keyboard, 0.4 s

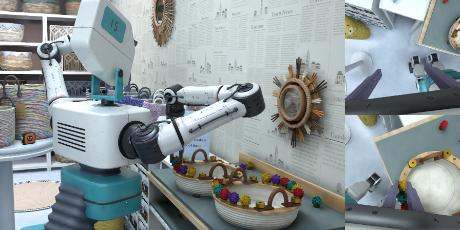R 22 363 1367, 5 97 25, 98 0 -19, 24. L -238 118 1625, 0 100 0, 70 0 -71, 128. Base. Camera 1274, 0 14 99, 100 -2 0

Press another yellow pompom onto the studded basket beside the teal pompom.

R> f15 x24
